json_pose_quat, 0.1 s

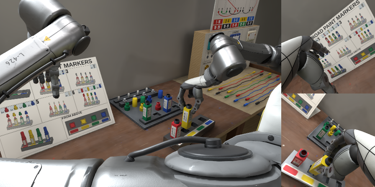R 466 -202 136, 0 -1 -100, 100 8 0, 23, tips 15 31 134, 25 71 135, 7 70 135, -11 47 60. L 634 227 275, 0 0 -100, -100 0 0, 104, tips 9 10 133, 25 -112 135, 7 -113 135, -11 -113 131. Base. Camera 41 371 530, 70 -56 -44, -61 -79 3
{"right": {"position": [0.466, -0.202, 0.136], "rotation": [0.005, 0.678, 0.735, -0.003], "gripper": 0.023, "thumb": [0.015, 0.031, 0.134], "index": [0.025, 0.071, 0.135], "middle": [0.007, 0.070, 0.135], "ring": [-0.011, 0.047, 0.060]}, "left": {"position": [0.634, 0.227, 0.275], "rotation": [0.000, 0.707, -0.707, -0.001], "gripper": 0.104, "thumb": [0.009, 0.010, 0.133], "index": [0.025, -0.112, 0.135], "middle": [0.007, -0.113, 0.135], "ring": [-0.011, -0.113, 0.131]}, "base": [0.000, 0.000, 0.000]}

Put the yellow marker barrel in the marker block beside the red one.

{"right": {"gripper": 0.008, "thumb": [0.015, 0.047, 0.130], "index": [0.024, 0.062, 0.133], "middle": [0.007, 0.062, 0.132]}, "left": {"position": [0.635, 0.227, 0.274]}}
